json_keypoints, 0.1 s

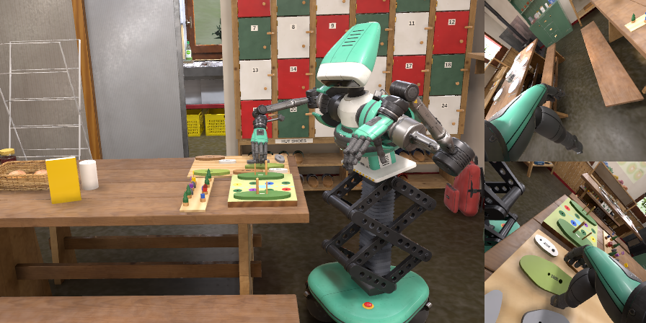R 363 -341 57, 1 -1 -100, 33 94 0, 77, tips 15 1 124, 21 93 125, 4 93 125, -13 93 122, -28 94 107. L 374 544 285, -1 0 -100, -100 0 1, 96, tips 15 12 123, 21 -106 124, 4 -106 125, -13 -107 122, -28 -104 102. Base. Camera 1088 1705 693, -28 -92 -29, -95 30 -3
{"right": {"points": [362.4, -339.9, 177.1, 347.4, -386.3, 57.2, 379.5, -294.7, 57.0], "thumb": [15.2, 1.0, 124.3], "index": [21.0, 93.1, 125.4], "middle": [4.4, 93.2, 125.0], "ring": [-12.7, 92.9, 121.9], "little": [-27.7, 94.3, 107.3]}, "left": {"points": [374.7, 543.9, 405.1, 315.7, 544.1, 285.6, 431.7, 543.9, 284.6], "thumb": [15.1, 12.0, 123.1], "index": [21.1, -105.7, 124.2], "middle": [4.0, -106.2, 125.3], "ring": [-12.5, -106.9, 121.5], "little": [-28.1, -104.4, 102.2]}, "base": [0.0, 0.0, 0.000]}

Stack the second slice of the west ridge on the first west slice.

{"right": {"points": [362.6, -339.8, 174.0, 347.5, -386.4, 54.1, 379.7, -294.5, 53.8], "thumb": [14.5, 0.5, 124.4], "index": [21.0, 93.7, 125.4], "middle": [4.4, 93.3, 125.0], "ring": [-12.7, 92.8, 121.8], "little": [-27.6, 94.5, 107.4]}, "left": {"points": [374.9, 543.9, 405.0, 315.8, 544.1, 285.6, 431.8, 543.8, 284.5]}}
